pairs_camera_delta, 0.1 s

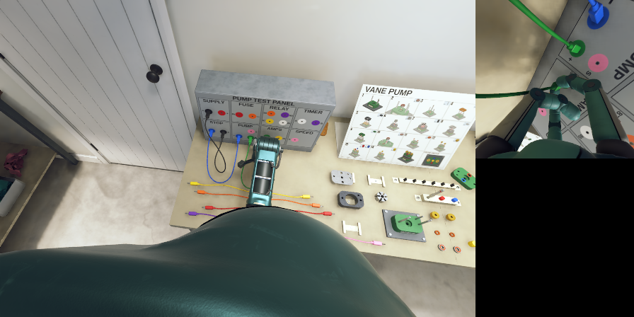R 110 -55 904, 14 -39 91, 10 -91 -40, 20, tips 0 29 105, 10 6 149, -12 7 150. Base. Head 18 61. Camera 1688, 0 -49 -87

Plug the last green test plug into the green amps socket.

position x=+1 y=-6 z=+2 rotation rx=+0.1 ry=+0.0 rz=+0.0 grip=-15 index index_x=-16 index_y=-10 index_z=-11 middle middle_x=+18 middle_y=-10 middle_z=-12 | base forward=+0 left=+0 turn_left=+0.0 | head pan=-0.1 tilt=+0.0
